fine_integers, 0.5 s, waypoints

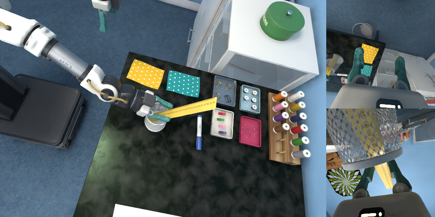R 756 -66 125, 95 -2 -32, 2 100 0, 29. L 497 173 200, 0 0 -100, 0 100 0, 72. Camera 705 -281 678, 6 38 -92, 97 20 15
75581,-6637,12475,150,18935,-177,2936,49738,17346,19985,-4,-31400,5,7200

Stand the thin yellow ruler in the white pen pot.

75509,-6699,12450,141,18927,-184,4342,49741,17343,19985,-5,-31411,-3,7200
